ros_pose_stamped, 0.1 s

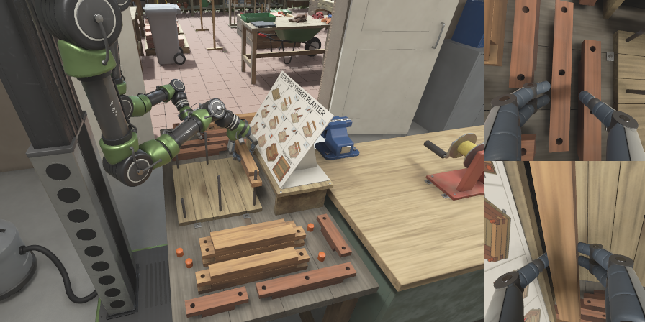R 484 -1 969, 22 0 -97, -97 0 -22, 33, tips 0 -24 144, 12 26 146, -12 26 146. L 344 317 898, 40 -12 -91, -4 -99 12, 43, tips 0 31 146, 12 -29 146, -12 -29 146. Base. Camera 230 -921 1626, 21 78 -59, 97 -25 1
right_pose: {position: {x: 0.4839, y: -0.0007, z: 0.9686}, orientation: {x: -0.702, y: 0.703, z: -0.079, w: 0.080}}
right_gripper: {position: 0.0332}
right_thumb: {thumb_x: 0.0000, thumb_y: -0.0245, thumb_z: 0.1440}
right_index: {index_x: 0.0115, index_y: 0.0259, index_z: 0.1465}
right_middle: {middle_x: -0.0115, middle_y: 0.0259, middle_z: 0.1465}
left_pose: {position: {x: 0.3442, y: 0.3169, z: 0.8982}, orientation: {x: 0.977, y: -0.010, z: 0.206, w: 0.061}}
left_gripper: {position: 0.0433}
left_thumb: {thumb_x: 0.0000, thumb_y: 0.0310, thumb_z: 0.1455}
left_index: {index_x: 0.0115, index_y: -0.0294, index_z: 0.1462}
left_middle: {middle_x: -0.0115, middle_y: -0.0294, middle_z: 0.1462}
base: {forward: 0.0000, left: 0.0000, turn_left: 0.000}

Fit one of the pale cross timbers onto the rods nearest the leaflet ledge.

right_pose: {position: {x: 0.4836, y: -0.0003, z: 0.9159}, orientation: {x: -0.703, y: 0.703, z: -0.079, w: 0.081}}
right_gripper: {position: 0.0185}
right_thumb: {thumb_x: 0.0000, thumb_y: 0.0056, thumb_z: 0.1310}
right_index: {index_x: 0.0115, index_y: -0.0021, index_z: 0.1355}
right_middle: {middle_x: -0.0115, middle_y: -0.0022, middle_z: 0.1355}
left_pose: {position: {x: 0.3444, y: 0.3167, z: 0.8980}, orientation: {x: 0.977, y: -0.010, z: 0.206, w: 0.061}}
left_gripper: {position: 0.0438}
left_thumb: {thumb_x: 0.0000, thumb_y: 0.0313, thumb_z: 0.1455}
left_index: {index_x: 0.0115, index_y: -0.0298, index_z: 0.1462}
left_middle: {middle_x: -0.0115, middle_y: -0.0298, middle_z: 0.1462}
